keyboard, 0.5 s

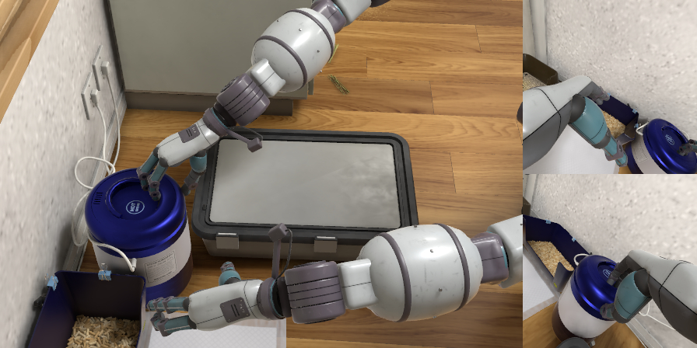R -200 1140 1048, -28 95 -11, -89 -30 -34, 46, tips 20 24 153, 29 89 155, 6 92 155. L -122 1037 722, -42 62 67, 82 -5 56, 119, tips 21 14 152, 30 -130 154, 6 -130 154. Camera 1396, 0 72 69, 100 1 0

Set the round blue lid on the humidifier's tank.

R> f8 x15
